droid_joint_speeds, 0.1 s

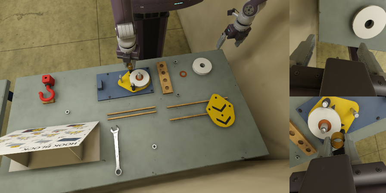R joints -1 11 59 101 -3 10 19, 332 -185 163, 0 -1 -100, -26 -96 1, 29. L joints 35 39 20 126 -2 -5 -33, 279 342 149, 1 0 -100, 0 -100 0, 94. Torso joints 896. Base. Camera 792 -180 816, -39 6 -92, 15 99 0

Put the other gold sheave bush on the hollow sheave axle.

[-0.39, 0.19, -0.03, -0.21, -0.01, 0.04, 0.37, 0.80, -0.01, 0.00, 0.00, 0.00, 0.01, 0.00, -0.01, 0.00, 0.000, 0.000, 0.000, 0.00]
